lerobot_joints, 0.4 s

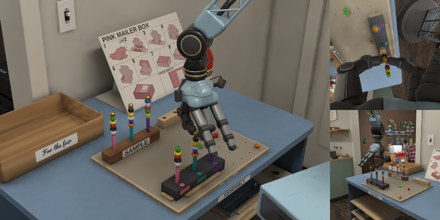R joints 17 34 40 121 -30 41 -140, 559 145 171, -9 0 -100, -99 -5 9, 12, tips 0 -20 158, 30 124 158, 0 15 160, -30 123 158. Torso joints 616. Camera -453 796 919, 77 -42 -49, -47 -88 1
{"j1.pos": 17.1, "j2.pos": 33.6, "j3.pos": 39.7, "j4.pos": 121.5, "j5.pos": -30.3, "j6.pos": 40.9, "j7.pos": -139.7, "grip.pos": 8, "thumb_x.pos": 0.0, "thumb_y.pos": -20.3, "thumb_z.pos": 157.8, "index_x.pos": 30.3, "index_y.pos": 123.9, "index_z.pos": 157.6, "middle_x.pos": 0.0, "middle_y.pos": 15.4, "middle_z.pos": 160.0, "ring_x.pos": -30.3, "ring_y.pos": 122.7, "ring_z.pos": 158.4, "t1.pos": 616.1}

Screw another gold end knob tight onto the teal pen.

{"j1.pos": 15.0, "j2.pos": 32.3, "j3.pos": 36.0, "j4.pos": 121.8, "j5.pos": -25.4, "j6.pos": 38.5, "j7.pos": -126.2, "grip.pos": 0, "thumb_x.pos": 0.0, "thumb_y.pos": -15.1, "thumb_z.pos": 155.6, "index_x.pos": 30.3, "index_y.pos": 110.7, "index_z.pos": 167.9, "middle_x.pos": 0.0, "middle_y.pos": 7.9, "middle_z.pos": 156.5, "ring_x.pos": -30.3, "ring_y.pos": 110.3, "ring_z.pos": 168.2, "t1.pos": 616.1}
